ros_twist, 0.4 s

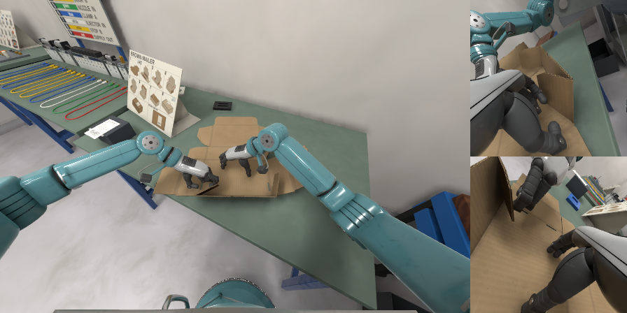R 529 -1 815, 1 1 -100, 38 92 2, 91, tips 15 -8 124, 21 97 126, 4 97 124. L 447 106 822, -13 -17 -98, 1 98 -17, 22, tips 16 -21 107, 17 -73 108, 6 -43 74. Base. Head 0 49. Camera 168 0 1302, 66 0 -75, 0 -100 0

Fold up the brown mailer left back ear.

right_twist: {linear: {x: 0.000, y: 0.000, z: 0.000}, angular: {x: 0.00, y: 0.00, z: 0.00}}
right_gripper: {position: 0.088}
right_thumb: {thumb_x: -0.002, thumb_y: -0.005, thumb_z: 0.000}
right_index: {index_x: 0.000, index_y: 0.005, index_z: -0.001}
right_middle: {middle_x: 0.000, middle_y: 0.000, middle_z: 0.000}
left_twist: {linear: {x: 0.047, y: 0.141, z: 0.012}, angular: {x: 0.02, y: -0.19, z: 0.06}}
left_gripper: {position: 0.022}
left_thumb: {thumb_x: 0.000, thumb_y: 0.000, thumb_z: 0.000}
left_index: {index_x: 0.000, index_y: 0.000, index_z: 0.000}
left_middle: {middle_x: 0.000, middle_y: 0.000, middle_z: 0.000}
cmd_vel: {linear: {x: 0.000, y: 0.000}, angular: {z: 0.000}}
head: {pan: 0.00, tilt: 0.00}
